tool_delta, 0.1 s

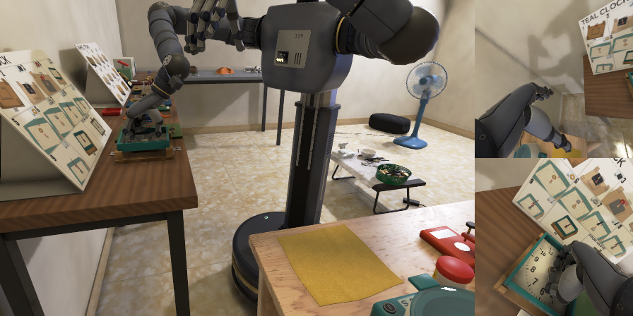R -256 273 733, 0 100 0, -94 0 -34, 8, tips 18 31 106, 18 63 109, 7 45 69, -10 41 63, -22 41 56. L -35 14 525, 0 100 0, 69 0 72, 96, tips 15 12 123, 21 -106 124, 4 -106 125, -13 -107 122, -28 -104 102. Base. Camera 1166, 1 40 92, 100 -2 0

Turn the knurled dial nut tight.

R500500500500500500499t490501500i510498500m500500500r500500500l500500500 L500500500 B500500500
